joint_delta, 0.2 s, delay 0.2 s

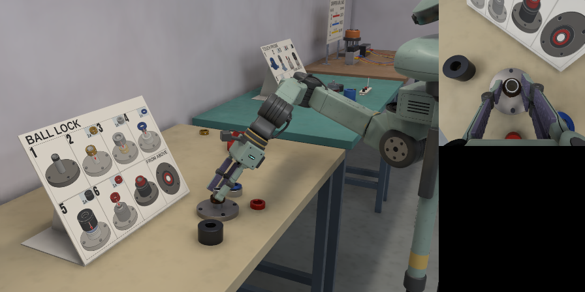R joints 6 105 -78 123 -102 74 64, 509 449 922, 31 49 -81, 84 -54 0, 36. Torso joints 581. Base. Camera -257 1260 1423, 65 -69 -32, -73 -69 0

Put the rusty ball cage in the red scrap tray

R520527559476563526464492
